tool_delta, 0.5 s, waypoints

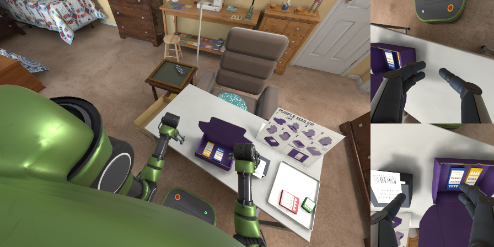R 314 764 240, -1 97 25, -95 -9 30, 107, tips 0 -63 146, 12 61 147, -12 61 147. L -41 800 382, 39 91 -14, -79 41 45, 26, tips 0 22 146, 12 -21 147, -12 -21 146. Base. Camera 1628, 0 84 54, 100 0 0

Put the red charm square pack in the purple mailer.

R561304473512508519501t500500500i500501500m500501500 L499501500500500500499t500500500i500500500m500500500 B500500500
